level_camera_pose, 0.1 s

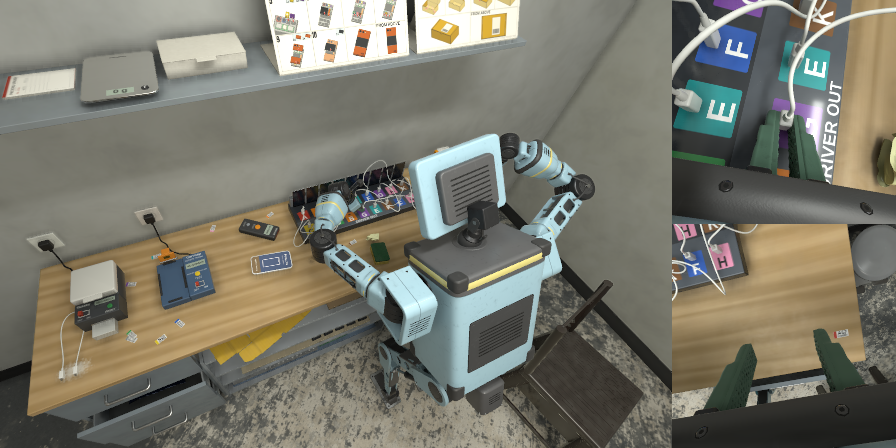R 642 931 1010, -12 96 24, 91 1 41, 55. L 193 1177 1024, 56 79 24, 40 -1 -92, 10. Base. Camera 2036, 5 78 62, 100 -6 0
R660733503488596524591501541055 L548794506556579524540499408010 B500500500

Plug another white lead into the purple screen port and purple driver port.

L548794506555580523540499408020
